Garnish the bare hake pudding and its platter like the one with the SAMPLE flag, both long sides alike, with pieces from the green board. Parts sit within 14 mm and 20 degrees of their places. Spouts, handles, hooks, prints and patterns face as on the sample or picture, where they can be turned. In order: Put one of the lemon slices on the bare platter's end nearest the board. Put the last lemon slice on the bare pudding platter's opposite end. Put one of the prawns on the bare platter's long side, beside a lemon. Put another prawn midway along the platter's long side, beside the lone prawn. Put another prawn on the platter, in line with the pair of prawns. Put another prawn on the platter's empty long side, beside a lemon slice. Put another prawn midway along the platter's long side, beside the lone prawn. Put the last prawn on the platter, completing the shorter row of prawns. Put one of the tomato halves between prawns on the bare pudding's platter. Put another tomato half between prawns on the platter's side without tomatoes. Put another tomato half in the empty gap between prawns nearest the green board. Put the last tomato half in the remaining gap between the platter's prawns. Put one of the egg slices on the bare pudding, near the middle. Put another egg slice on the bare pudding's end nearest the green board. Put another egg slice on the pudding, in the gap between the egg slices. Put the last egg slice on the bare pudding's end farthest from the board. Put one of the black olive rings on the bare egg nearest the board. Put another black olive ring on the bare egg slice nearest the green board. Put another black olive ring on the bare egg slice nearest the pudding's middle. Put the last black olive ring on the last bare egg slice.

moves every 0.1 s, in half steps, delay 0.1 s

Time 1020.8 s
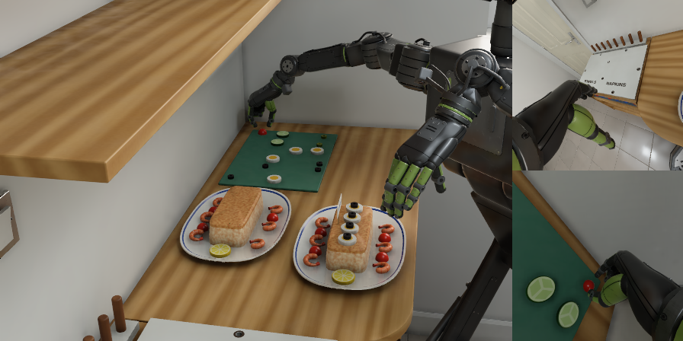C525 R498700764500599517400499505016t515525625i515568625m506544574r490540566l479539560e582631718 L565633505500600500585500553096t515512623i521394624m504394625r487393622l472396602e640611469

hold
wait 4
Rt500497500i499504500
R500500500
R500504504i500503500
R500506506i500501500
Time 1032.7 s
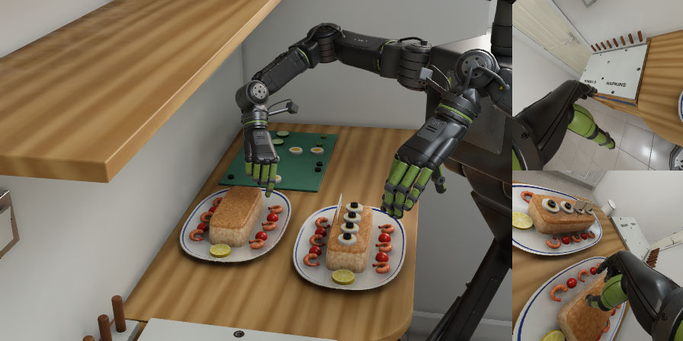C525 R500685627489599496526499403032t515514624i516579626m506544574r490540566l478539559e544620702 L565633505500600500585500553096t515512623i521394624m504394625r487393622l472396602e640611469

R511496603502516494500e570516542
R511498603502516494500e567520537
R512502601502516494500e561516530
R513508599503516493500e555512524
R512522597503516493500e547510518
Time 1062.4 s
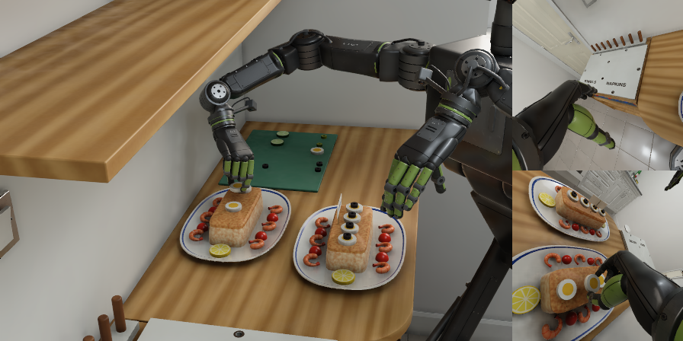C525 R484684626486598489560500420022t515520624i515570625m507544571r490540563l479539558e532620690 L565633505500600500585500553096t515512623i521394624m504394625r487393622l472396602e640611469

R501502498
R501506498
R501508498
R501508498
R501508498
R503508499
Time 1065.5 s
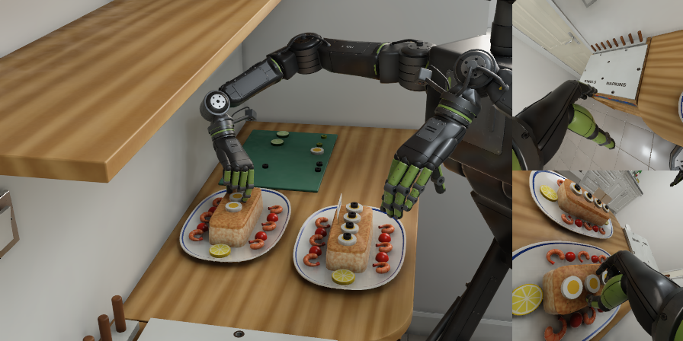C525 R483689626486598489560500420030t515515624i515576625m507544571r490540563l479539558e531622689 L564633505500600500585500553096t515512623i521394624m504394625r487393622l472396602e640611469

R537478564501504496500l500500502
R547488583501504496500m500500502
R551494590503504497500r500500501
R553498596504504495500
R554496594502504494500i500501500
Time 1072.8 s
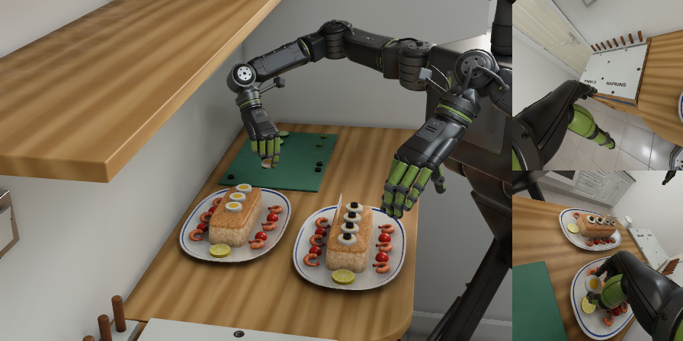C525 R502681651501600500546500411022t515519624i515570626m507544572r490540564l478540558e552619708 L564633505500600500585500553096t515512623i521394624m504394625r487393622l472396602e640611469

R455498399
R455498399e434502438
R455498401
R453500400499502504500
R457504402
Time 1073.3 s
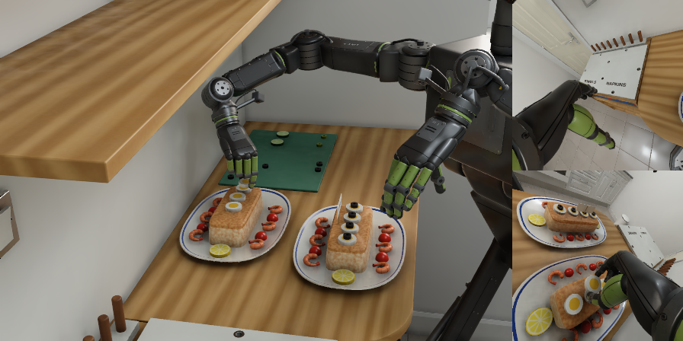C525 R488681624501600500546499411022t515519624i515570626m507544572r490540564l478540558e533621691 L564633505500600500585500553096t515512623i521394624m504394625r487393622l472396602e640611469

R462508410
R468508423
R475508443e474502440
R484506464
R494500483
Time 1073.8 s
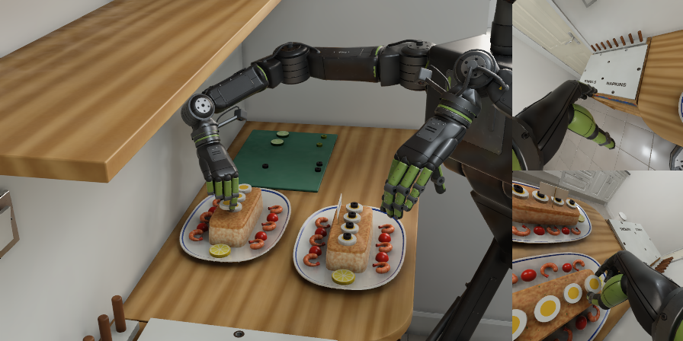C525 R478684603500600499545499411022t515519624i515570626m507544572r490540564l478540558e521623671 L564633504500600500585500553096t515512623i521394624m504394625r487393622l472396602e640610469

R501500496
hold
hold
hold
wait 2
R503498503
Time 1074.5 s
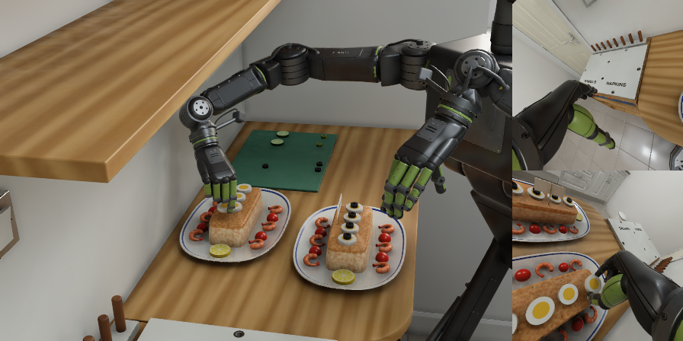C525 R477684602500600499545499411022t515519624i515570626m507544572r490540564l478540558e520623669 L565633505500600500585500553096t515512623i521394624m504394625r487393622l472396602e640610469

hold
hold
hold
hold
R501502498
R501506496
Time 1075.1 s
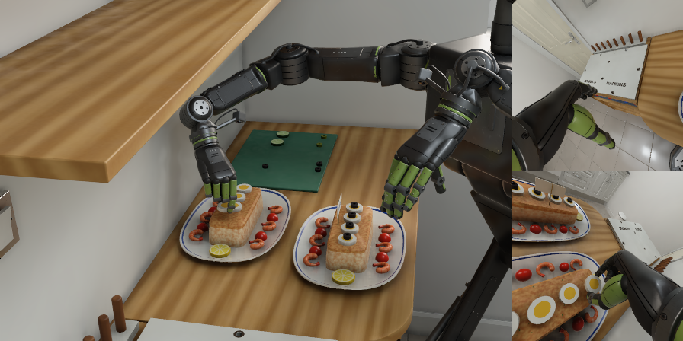C525 R478685603500600499545499411022t515519624i515570626m507544572r490540564l478540558e520623669 L565633505500600500585500553096t515512623i521394624m504394625r487393622l472396602e640610469

R501508496
R501508498
R502508501
R502508501
R503510499
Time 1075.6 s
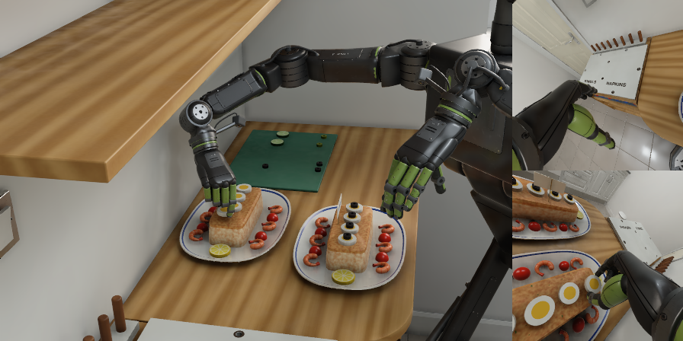C525 R477687602500600499545499411022t515519624i515570626m507544572r490540564l478540558e520625668 L565633505500600500585500553096t515512623i521394624m504394625r487393622l472396602e640610469

R503510499
R504508500
R504508501
R502508501
R502510501
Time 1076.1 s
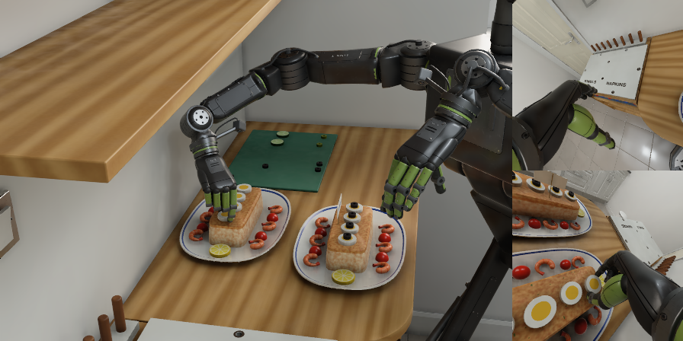C525 R477690602500600499545499411022t515519624i515570626m507544572r490540564l478540558e520626667 L565633505500600500585500553096t515512623i521394624m504394625r487393622l472396602e640610469

R503510499
R502498501
hold
hold
hold
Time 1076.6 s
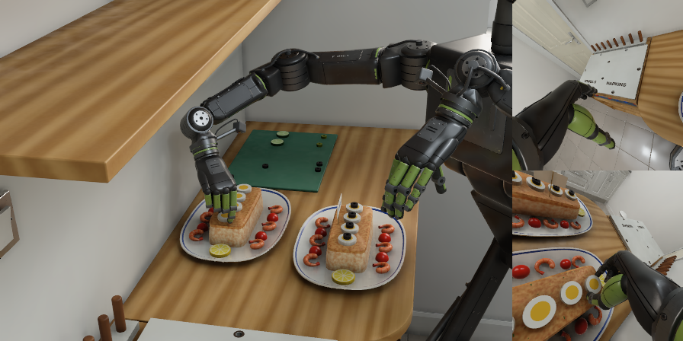C525 R477691602500600500545500411022t515519624i515569626m507544572r490540564l478540558e520626667 L565633504500600500585500553096t515512623i521394624m504394625r487393622l472396602e640610469

hold
hold
Rt501502500i500498500m500500499
Rt501500500i500499500m500500499
Rt500498500i500502500m500500501
Rt500496500i500504500m500500501
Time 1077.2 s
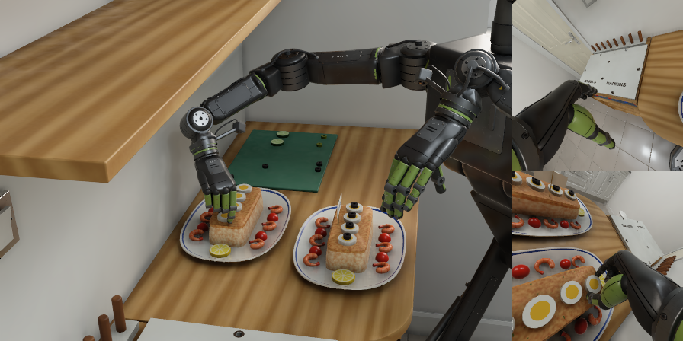C525 R477691602500600499545500411023t516519624i515570626m507544571r490540564l478540558e520626667 L565633505500600500585500553096t515512623i521394624m504394625r487393622l472396602e640610469

Rt499493500i500510500
Ri500508500m500500501r500500501l500500501
Rt500494500i500505500m499500502r500500502
Rt500496500
R504490501l500500501
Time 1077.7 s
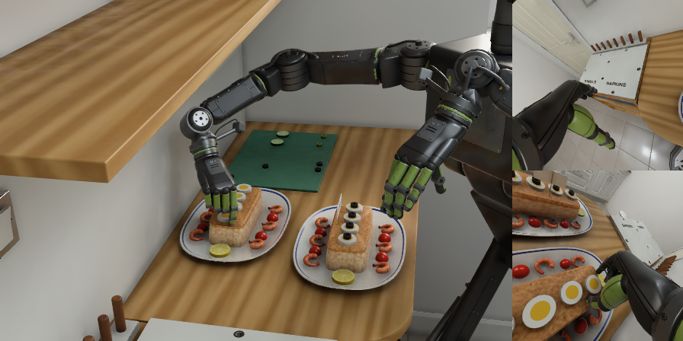C525 R477691602500600499545500411034t515512624i515579626m507544573r490540565l478540558e520626667 L565633505500600500585500553096t515512623i521394624m504394625r487393622l472396602e640610469

R504474506t500499500
R508464524t500504500i500499500l501499501
R516470553499500502500t500505500
R515480560t500505500
R510490536499500502500
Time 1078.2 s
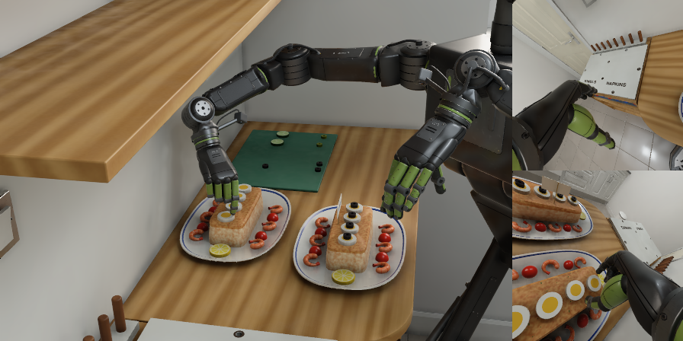C525 R479686608499600499545500411033t515513624i515578626m506544574r490540566l479539559e522624673 L564633504500600500585500553096t515512623i521394624m504394625r487393622l472396602e640610469

hold
hold
hold
R504498500
R507498509t500510500i500494500
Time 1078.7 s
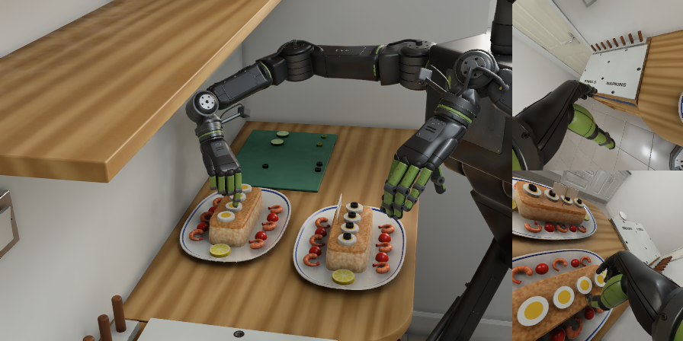C525 R479685612498600499545500411031t515515624i515578626m506544574r490540566l479539560e524624677 L564633504500600500585500553096t515512623i521394624m504394625r487393622l472396602e640610469

R509496527
R512496546499500502500t500505500i500493500
R518496565499500504500t500504500i500494500
R521498583499500504500t500500499i500496499
R523498597497500503500t500502500
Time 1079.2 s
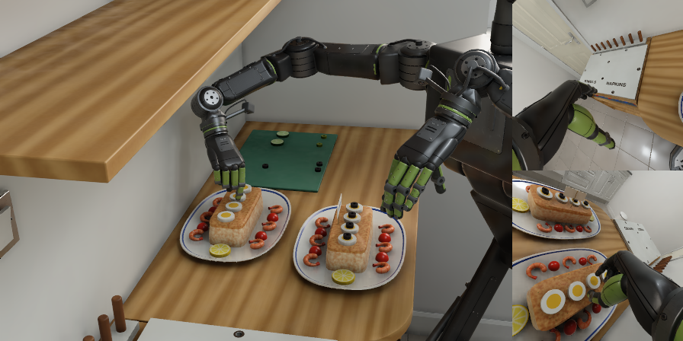C525 R482685621497600499545500411019t515523625i515571626m506544574r490540566l479539560e528623685 L564633505500600500585500553096t515512623i521394624m504394625r487393622l472396602e640610469

R525498602497500503500i500497500
R527496603499500504500i500498500m500500499r500500499l500500499
R527496603499500504500i499500500m500500501r500500501l500501500
R527496603499500504500m500500501l500500501
R527496603499498504500r500500501l500500501
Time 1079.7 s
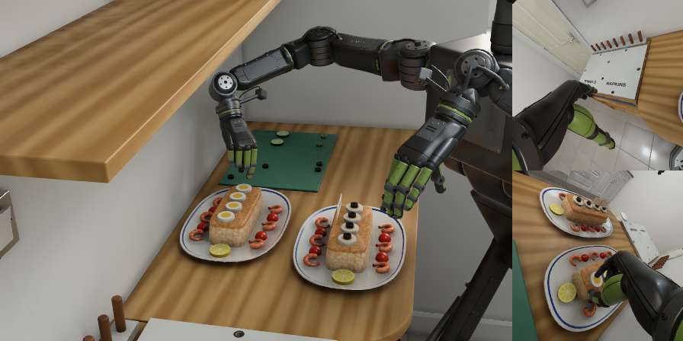C525 R488685648493600496545500410015t515525624i516568625m506543573r490540565l479539559e543621701 L565633505500600500585500553096t515512623i521394624m504394625r487393622l472396602e640610469

R527498603499498504500
R525502602499500504500
R525510602499500504500
R526518600498500506500e533500519 Le501500498
R524528597
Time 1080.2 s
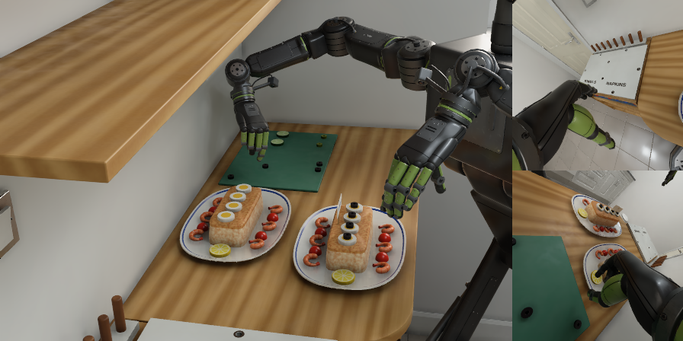C525 R495686676489599494545500411016t515525625i515569625m506543574r490540567l479539560e555617709 L565633505500600500585500553096t515512623i521394624m504394625r487393622l472396602e640610469

R522538588499500504500
R520544574499500504500
R516540558
R511532539499498502500
R507520522
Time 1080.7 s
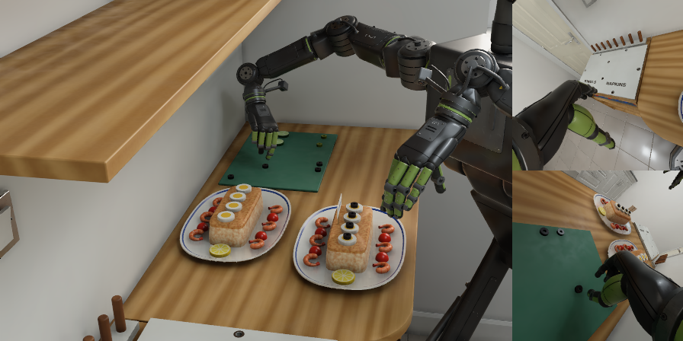C525 R500697698486599492545499411016t515525625i515569625m506543574r490540567l479539560e558618711 L565633505500600500585500553096t515512623i521394624m504394625r487393622l472396602e640610469

R505508508
hold
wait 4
R501498498
hold
hold
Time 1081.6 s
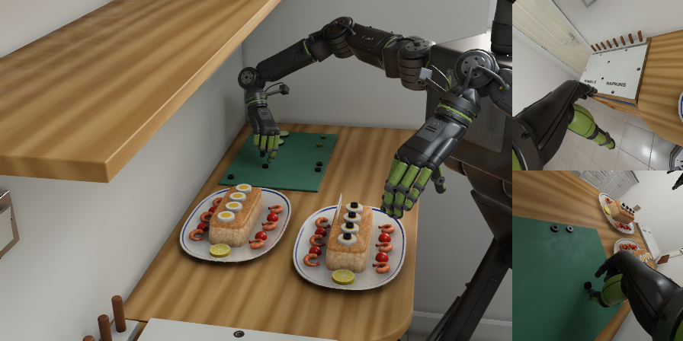C525 R501700701485599492546499411016t515525625i515569625m506543574r490540567l479539560e557618710 L565633505500600500585500553096t515512623i521394624m504394625r487393622l472396602e640610469

R503496499
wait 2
R501500498
R496504499
R496508500
R496508500
R498508499
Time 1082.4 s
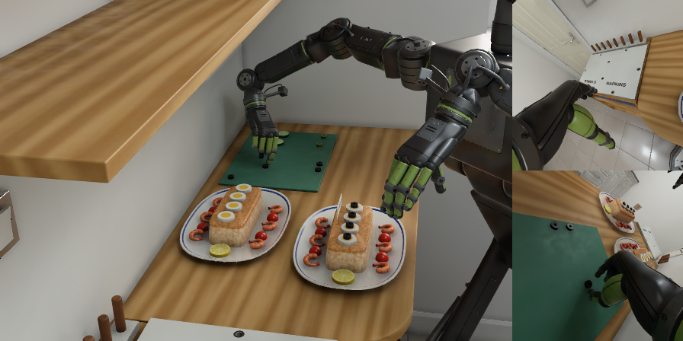C525 R500701701485599492546499411016t515525625i515569625m506543574r490540567l479539560e555619709 L565633505500600500585500553096t515512623i521394624m504394625r487393622l472396602e640610469

R501508498
R504508500
R504508500
R502508501
R502508501
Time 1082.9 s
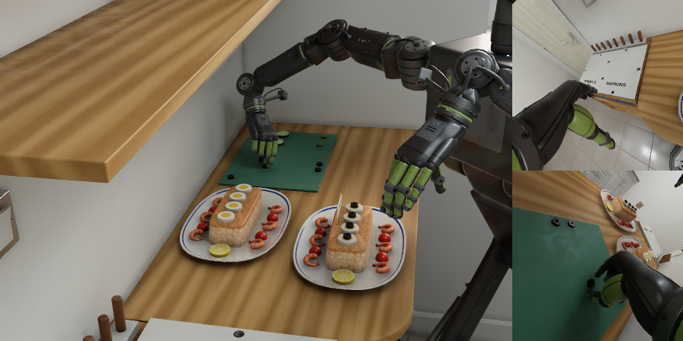C525 R499704701485599492546499411016t515525625i515569625m506543574r490540567l479539560e553620708 L565633505500600500585500553096t515512623i521394624m504394625r487393622l472396602e640610469

R503508499
R503508499
R503496499
hold
R501498498
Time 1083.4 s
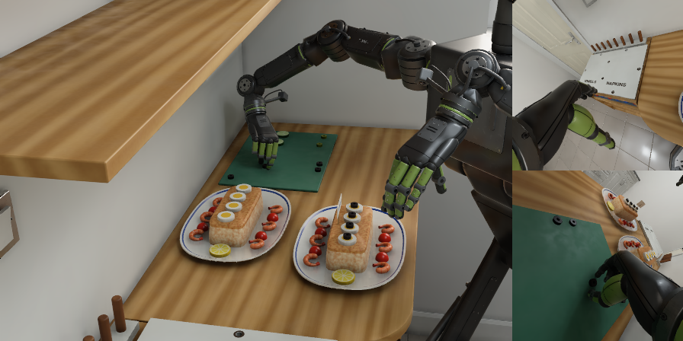C525 R499705701485599492546500411016t515525624i515569625m506543574r490540567l479539560e552620708 L565633505500600500585500553096t515512623i521394624m504394625r487393622l472396602e640610469

hold
hold
hold
Rt500506500i500495500
hold
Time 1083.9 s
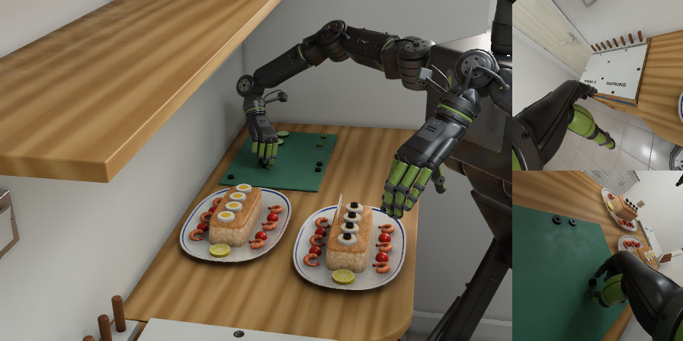C525 R499705701485599492546499411016t515525624i515569625m506543574r490540567l479539560e552620708 L565633505500600500585500553096t515512623i521394624m504394625r487393622l472396602e640610469

R503498499
Rt500505500i500495500
Rt500505500i500495500
Rt500505500
Ri500497500
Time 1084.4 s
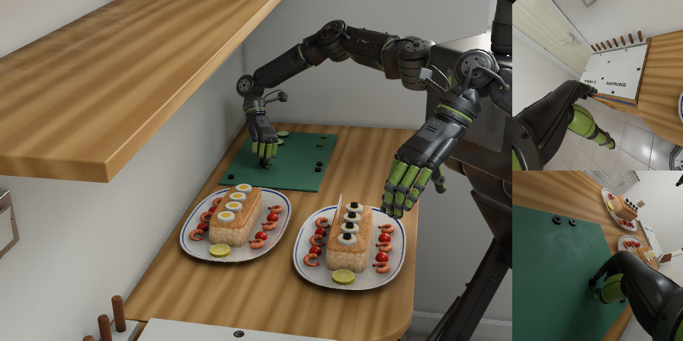C525 R499705701485599492546499411005t515532625i515562626m506543574r490540567l479539560e552620708 L565633505500600500585500553096t515512623i521394624m504394625r487393622l472396602e640610469

Rt501504499i501497499m500500499r500500498l500500499
Rm500500497r500500497l500500498
Rt501505499i501495499l500500497
R503496499m500500497r500501498
R503488499
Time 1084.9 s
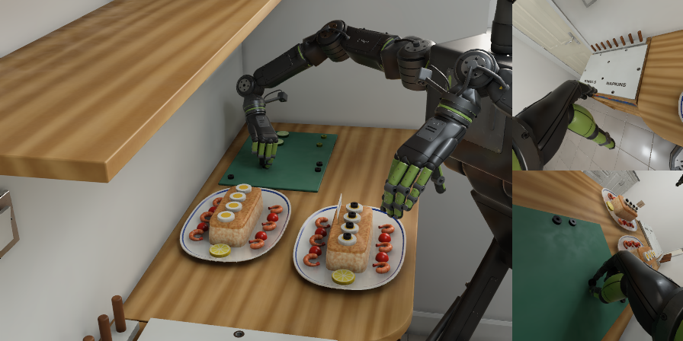C525 R499705701485599492546499411004t515533625i516561626m506544572r490540564l478539558e552620708 L565633505500600500585500553096t515512623i521394624m504394625r487393622l472396602e640610469

R501476498
R500456489
R498442478
R494434455
R489432434499502502500
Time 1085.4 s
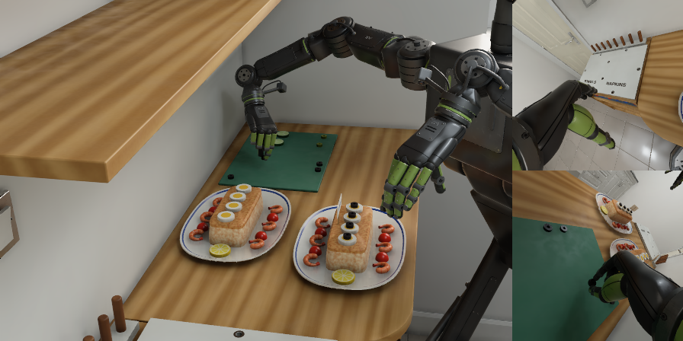C525 R499696698485599492546499411004t515533625i516560626m506544571r490541563l478539557e557618710 L565633505500600500585500553096t515512623i521394624m504394625r487393622l472396602e640610469

R486436420
R485446413
R482460407
R482474403
R483486399500502500500
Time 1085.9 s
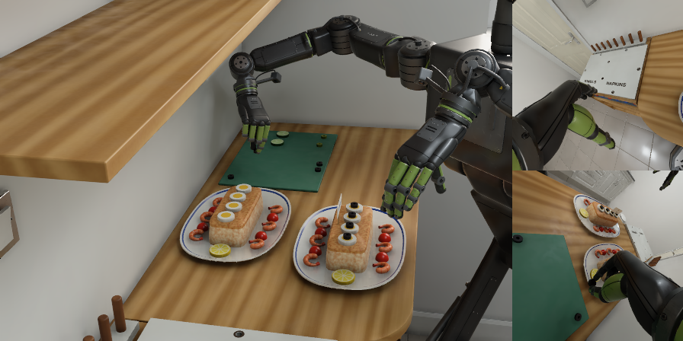C525 R494682675485598492545500411004t515533625i516560626m506544571r490541563l478539557e558617711 L565633505500600500585500553096t515512623i521394624m504394625r487393622l472396602e640610469

R483494399
R483500399
R483504401
R485508411
R488510425
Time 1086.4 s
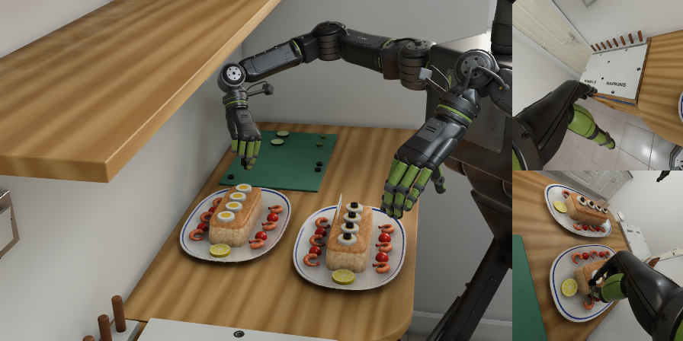C525 R488682648485599492544500410004t515533625i516560626m506544571r490541563l478539557e548619704 L564633505500600500585500553096t515512623i521394624m504394625r487393622l472396602e640610469

R491508445
R495504464
R500500483
R502498494499500502500
hold
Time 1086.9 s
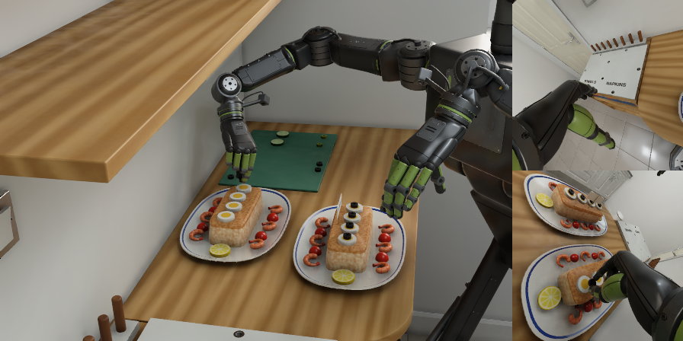C525 R486684637485599492544500410004t515533625i516560626m506544571r490541563l478539557e541621699 L564633505500600500585500553096t515512623i521394624m504394625r487393622l472396602e640610469

hold
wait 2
R504500501
R503504503
R502506505
R502508505
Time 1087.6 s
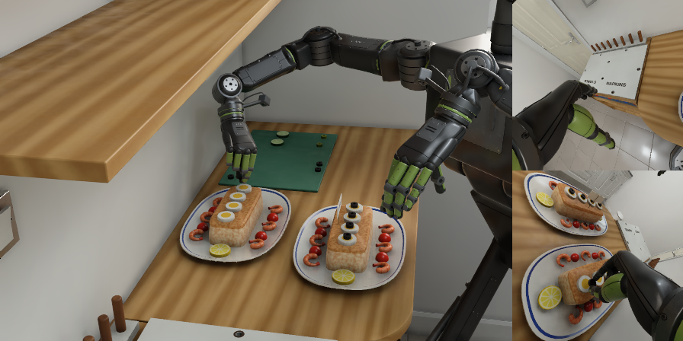C525 R486684638484598492544500410004t515533625i516560626m506544571r490541563l478539557e541621699 L564633505500600500585500553096t515512623i521394624m504394625r487393622l472396602e640610469

R504508501
R503508499
R503508499
R502510501
R503510499
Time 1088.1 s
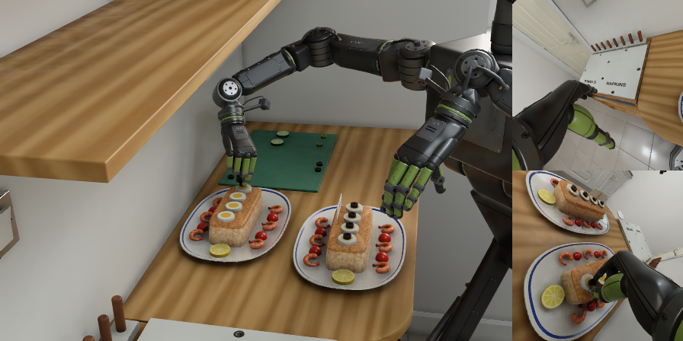C525 R486687638484598492544500410004t515533625i516560626m506544571r490541563l478539557e541622699 L564633505500600500585500553096t515512623i521394624m504394625r487393622l472396602e640610469

R503508499
R503498499t502505499m500500499r500500499l501501499
hold
hold
R502498501
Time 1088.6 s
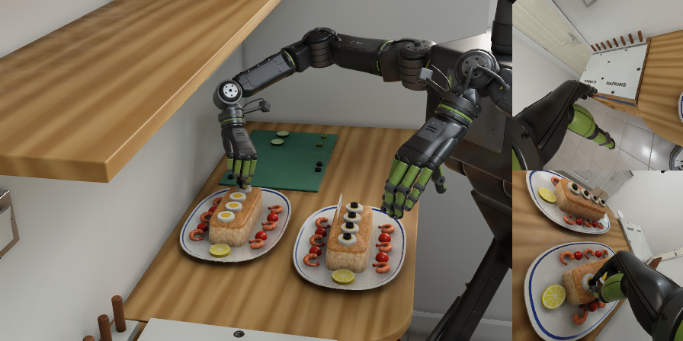C525 R486689638484598492544500410004t516533625i516560626m506544570r490541562l479540556e541622699 L565633505500600500585500553096t515512623i521394624m504394625r487393622l472396602e640610469

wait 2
Rt500504499
Rt500502499i500498499
R504496500t500499500i500501500
Rt500497500i500503500
Rt500496500i499505500
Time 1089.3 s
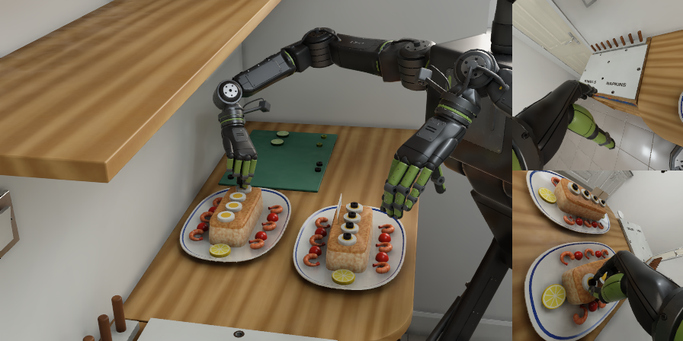C525 R486688638484598492544500410005t516532625i516561626m506544570r490541562l479540556e541622699 L564633505500600500585500553096t515512623i521394624m504394625r487393622l472396602e640610469

Rt500492500i499508500m500500501r500500501l500500501
Rt500495500i499505500m500500502r500500502l500500502
hold
Rt500500499m500500502r500500502l500500502
Rm500500502
Rm500500502r500499501l500499501
Rr500499501
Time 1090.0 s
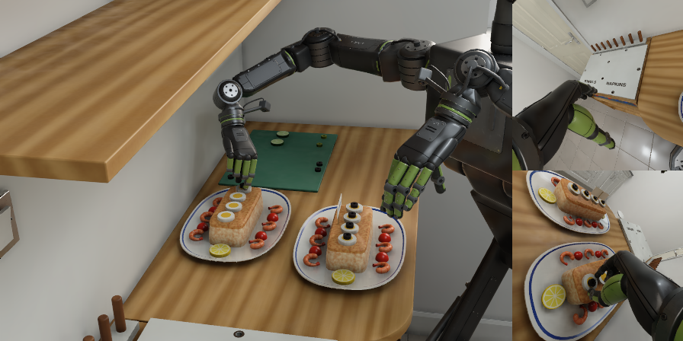C525 R486688638484598492544500410014t516526624i515568626m506544573r490541565l479540559e541622699 L564633505500600500585500553096t515512623i521394624m504394625r487393622l472396602e640610469

Rm500500501l500499501
R501486503
R500470506500502500500
R495468528500510500500
R492476555500522500500
R485484578500530500500
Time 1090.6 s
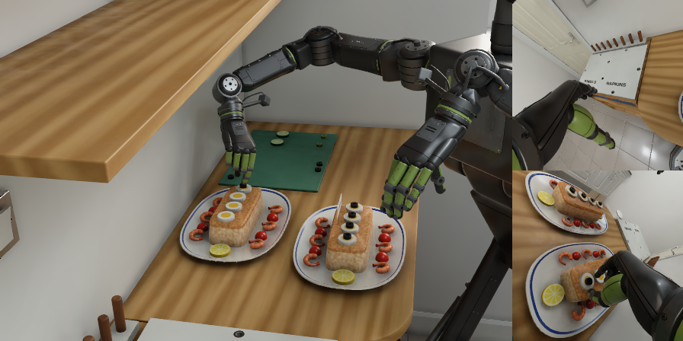C525 R485684641484598492542500409014t516526624i515568626m506543574r490540566l478539560e543621700 L564633505500600500585500553096t515512623i521394624m504394625r487393622l472396602e640610469

R482492592500534500500
R481500598500536500500
R480508595500536500500
R482524590502536501500
R485544582502536501500
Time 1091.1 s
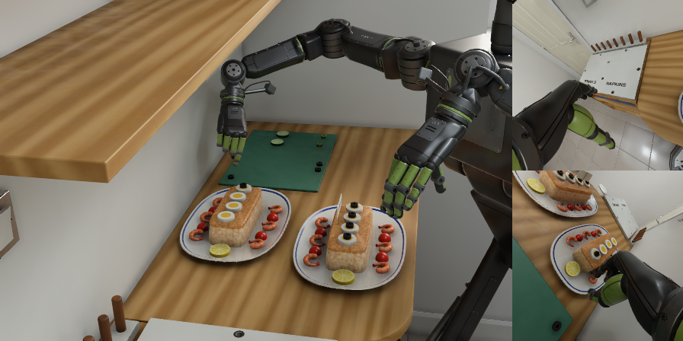C525 R480683665483598497511499401014t516526624i515568626m506543574r490540566l478539560e552618707 L565633505500600500585500553096t515512623i521394624m504394625r487393622l472396602e640610469

R488556568501534503500
R489556556501530503500
R493546540500522500500
R496534526500516500500
R499518514502510501500
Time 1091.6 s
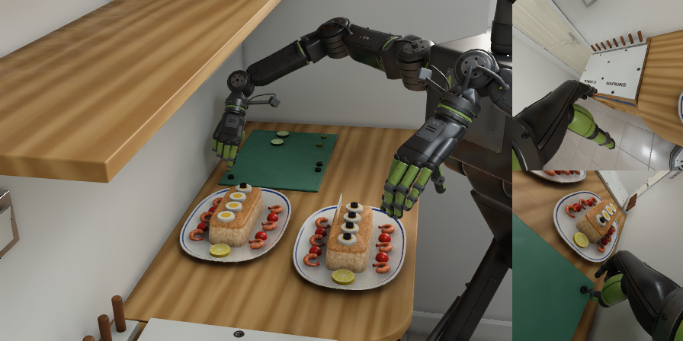C525 R476697683483599502483499402014t516526624i515568626m506543574r490540566l478539560e553618708 L564633505500600500585500553096t515512623i521394624m504394625r487393622l472396602e640610469

hold
hold
hold
hold
R503498499
R500502500
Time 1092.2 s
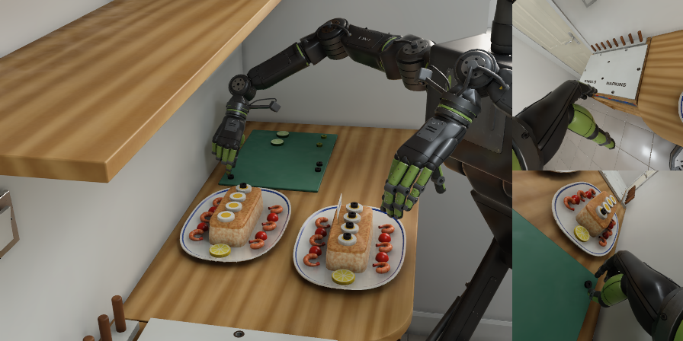C525 R476700685483598504478500402014t516526624i515568626m506543574r490540566l478539560e552619708 L565633505500600500585500553096t515512623i521394624m504394625r487393622l472396602e640610469

R497506501
R497508501
R500508500
R500508500
R503508499
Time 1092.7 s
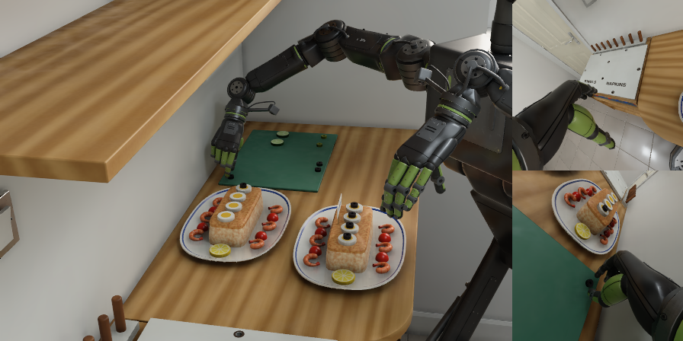C525 R475703685483598503478500402014t516526624i515568626m506543574r490540566l478539560e551620707 L564633505500600500585500553096t515512623i521394624m504394625r487393622l472396602e640610469

R503508499
R503508499
R503508499
R502508501
R502496501
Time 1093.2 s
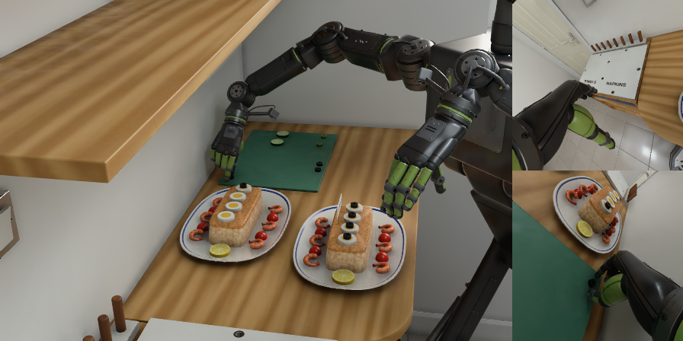C525 R475705685483598503478499402014t516526624i515567626m506543574r490540566l478539560e549620706 L565633505500600500585500553096t515512623i521394624m504394625r487393622l472396602e640610469

R504496501
hold
hold
hold
Ri500499499
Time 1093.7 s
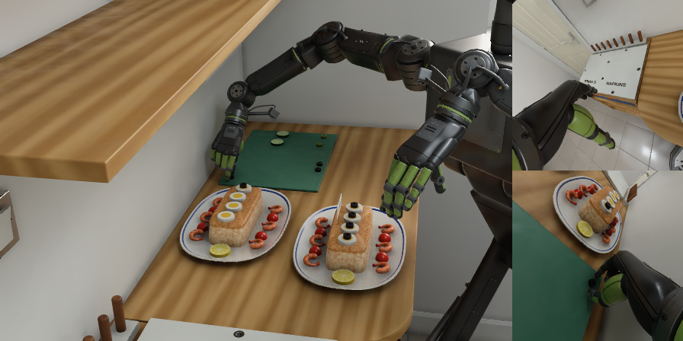C525 R475705685483598503478500402015t516526624i515568626m506543574r490540566l478539560e550620706 L564633505500600500585500553096t515512623i521394624m504394625r487393622l472396602e640610469

Rt499504500i500493499
hold
Ri500496500
Rt500504500i500496500
Ri500496500
Rt500504500
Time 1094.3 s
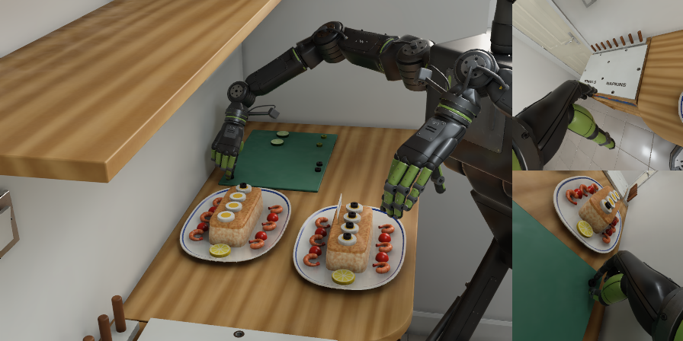C525 R475705685483598504478500402007t515530624i515562625m506543574r490540566l478539560e550620706 L564633505500600500585500553096t515512623i521394624m504394625r487393622l472396602e640610469

Rt500501500i500499500
Rt500502499i500498499m500500499r500500499l500501499
Rt501504499i501496499m500500498r500501498l501501498
Rm500500497
R503496499m500500497r500501498l500500498
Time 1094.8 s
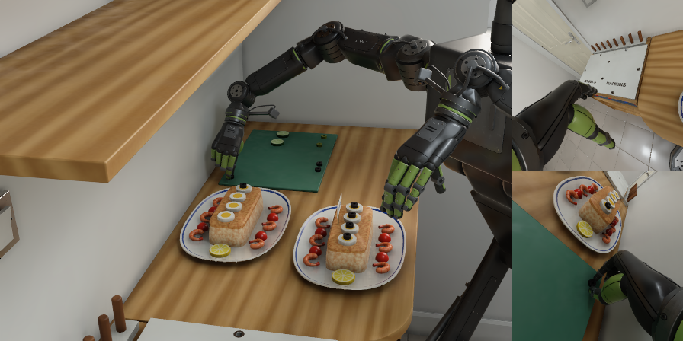C525 R475705685483598504478500402005t515531624i516560625m506544573r490540565l479539559e550620706 L564633505500600500585500553096t515512623i521394624m504394625r487393622l472396602e640610469

R503486499
R503472497
R504454489r500500499
R506440472
R509428448t499502501i500498501m500500504r500499503l501500503
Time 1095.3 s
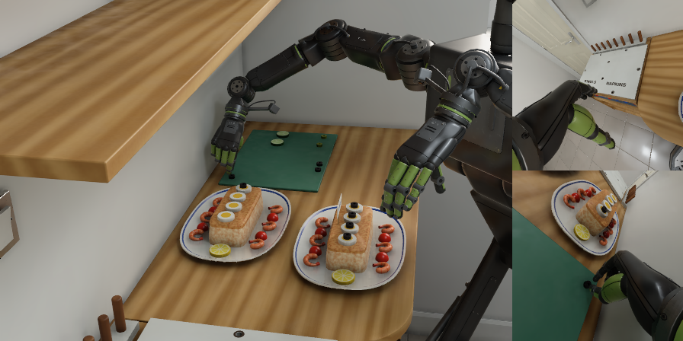C525 R475700684483598504478500402000t516535624i516556625m506544570r490541563l478539557e552619707 L564633505500600500585500553096t515512623i521394624m504394625r487393622l472396602e640610469

R509440448
R506468472t499503501i500497501
R503492493498502499500t500505500i500495500
Rt500506500
Rt500503499
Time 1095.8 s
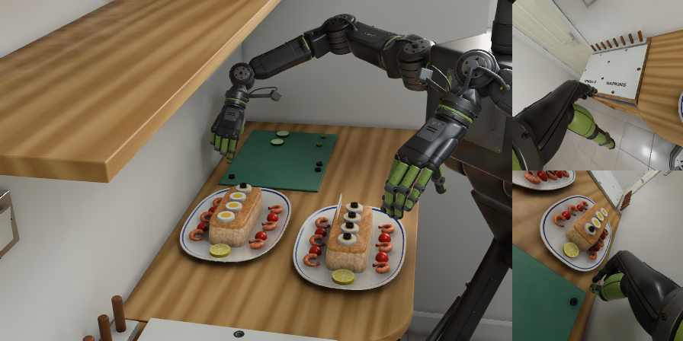C525 R476689675483598504478500403000t515538625i516554626m506544574r491540566l479539560e556616710 L565633505500600500585500553096t515512623i521394624m504394625r487393622l472396602e640610469

Rt500504499i501495499m500500498r499500499l500500498
Rm500500497r499500498
Rr500500498
R502506507t500501499i500500499m500500499
R501518520t500493500i499509501m500500501r500500501l500500501
